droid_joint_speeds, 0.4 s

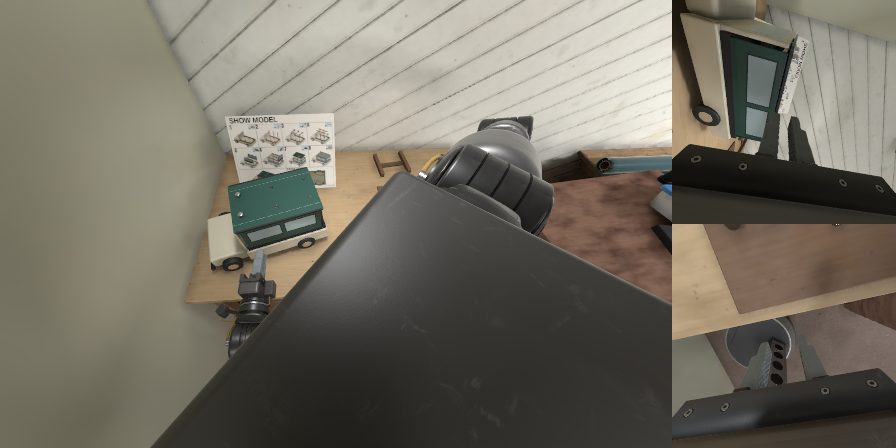R joints 5 74 -119 130 38 -51 -64, 4 -392 61, 0 0 -100, -74 -67 0, 36. L joints 12 11 -74 102 25 -15 -78, 413 -135 216, 67 -74 -7, 6 -3 100, 13. Torso joints 926. Base. Head -52 57. Camera 93 -55 788, 33 -42 -84, -79 -62 0

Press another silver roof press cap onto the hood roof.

[0.15, 0.25, 0.01, -0.12, -0.41, 0.28, 0.31, 0.67, 0.00, 0.00, 0.00, 0.00, 0.00, 0.00, 0.00, 0.88, 0.000, 0.000, 0.000, 0.000, 0.00, 0.00]
